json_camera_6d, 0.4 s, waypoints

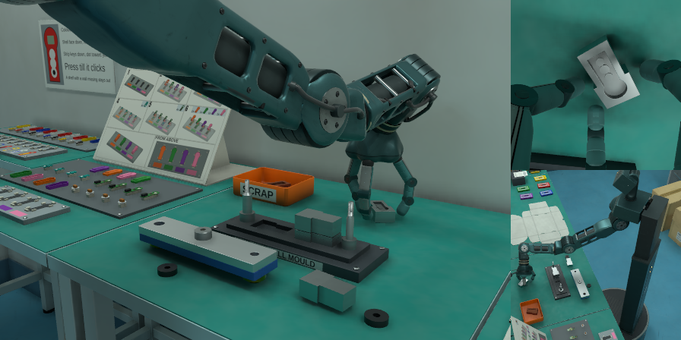R 208 69 882, 0 97 25, 54 21 -81, 50, tips 0 -22 152, 48 28 153, -19 11 152. Base. Camera 313, 0 -97 -25
{"arm": {"position": [0.208, 0.069, 0.882], "rotation": [0.841, -0.140, 0.522, 0.540, 0.213, -0.814], "gripper": 0.050, "thumb": [0.000, -0.022, 0.152], "index": [0.048, 0.028, 0.153], "middle": [-0.019, 0.011, 0.152]}, "base": [0.000, 0.000, 0.000]}

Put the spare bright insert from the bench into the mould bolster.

{"arm": {"position": [0.208, 0.068, 0.881], "rotation": [0.841, -0.140, 0.522, 0.541, 0.213, -0.814], "gripper": 0.041, "thumb": [0.000, -0.018, 0.152], "index": [0.044, 0.026, 0.153], "middle": [-0.015, 0.009, 0.152]}, "base": [0.000, 0.000, 0.000]}
